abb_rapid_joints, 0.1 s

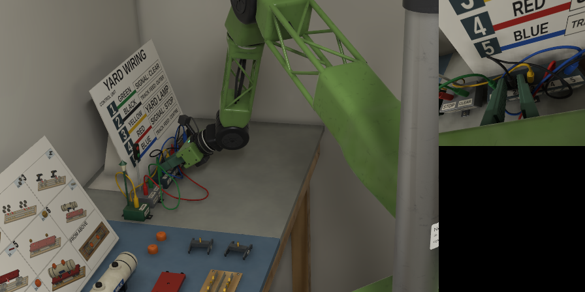R joints 6 64 91 -68 -45 26, 1073 59 39, 59 60 -54, 71 -70 1, 21. Torso joints 816. Base. Camera -586 689 945, 81 -39 -44, -46 -88 -7
MoveAbsJ [5.6,64.5,91.4,-67.8,-44.6,26.1], vmax, fine, tool0;
g_MoveTo 21.4;
Set_torso [815.6];
Set_base [0.0,0.0,0.0];

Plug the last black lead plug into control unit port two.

MoveAbsJ [6.2,63.6,92.8,-67.9,-45.0,25.5], vmax, fine, tool0;
Set_base [0.1,0.0,0.0];
